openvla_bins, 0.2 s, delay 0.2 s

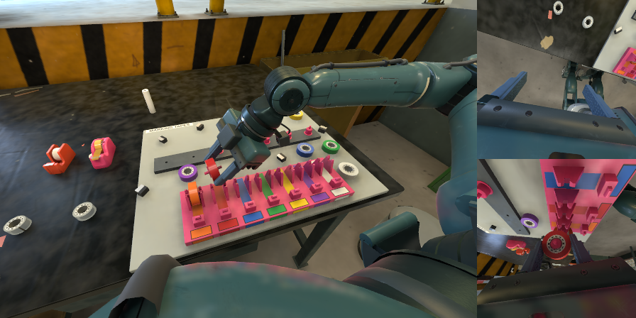R -50 22 394, -60 62 51, 43 78 -44, 50. L -409 49 97, 0 71 70, 93 -26 26, 110. Base. Head -22 45. Camera 415, 0 -71 -70

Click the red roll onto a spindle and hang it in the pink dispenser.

129 130 129 116 132 133 93 128 128 128 128 128 128 255 128 128 128 128 128
